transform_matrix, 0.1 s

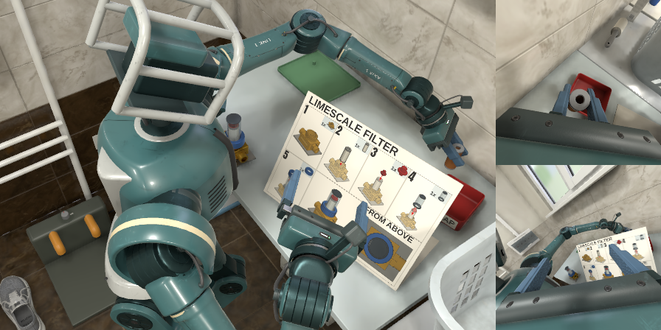R 324 -161 448, 22 97 -12, 91 -24 -33, 110. L 708 210 141, 64 -31 -71, -43 -90 1, 29. Base. Camera 214 -690 1134, -3 65 -76, 100 4 0
right matrix: 0.346 0.913 0.215 0.324 0.036 -0.242 0.969 -0.161 0.938 -0.327 -0.117 0.448; gripper: 0.110
left matrix: 0.639 -0.429 0.638 0.708 -0.299 -0.903 -0.308 0.210 0.709 0.006 -0.705 0.141; gripper: 0.029
base: 0.000 0.000 0.000

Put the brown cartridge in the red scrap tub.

right matrix: 0.345 0.914 0.215 0.324 0.038 -0.242 0.970 -0.160 0.938 -0.327 -0.118 0.448
left matrix: 0.638 -0.430 0.639 0.707 -0.298 -0.903 -0.310 0.211 0.710 0.007 -0.704 0.141; gripper: 0.020
base: 0.005 -0.009 -0.052
